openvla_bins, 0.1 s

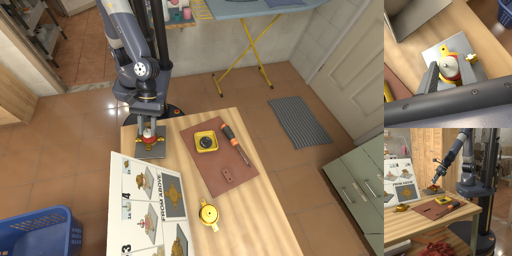R -168 14 651, -9 92 38, -99 -13 8, 35. Base. Camera 1507, 0 -54 -84

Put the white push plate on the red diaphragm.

128 130 131 128 127 126 74 128 128 128
